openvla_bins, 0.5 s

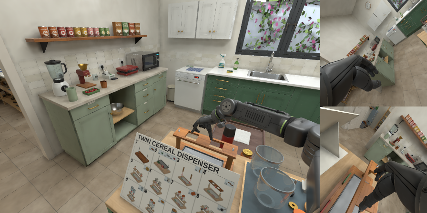R 202 136 713, 0 88 47, -79 -30 54, 70, tips 13 -9 104, 17 87 105, 5 59 98, -9 34 55, -18 33 50. L -534 92 289, -7 65 75, -7 75 -66, 16, tips 13 -25 105, 20 -53 105, 5 -54 106, -8 -34 55, -18 -33 50. Base. Head -28 27. Camera 670, 0 -89 -46

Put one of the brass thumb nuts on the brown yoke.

128 128 128 128 128 128 192 128 128 127 127 129 128 129 124 111 128 128 128 128 128 128 128 128 128 128 128 128 53 128 128 128 128 128 128 128 128 128 128 128 128 128 128 128 128 128 128 128 128
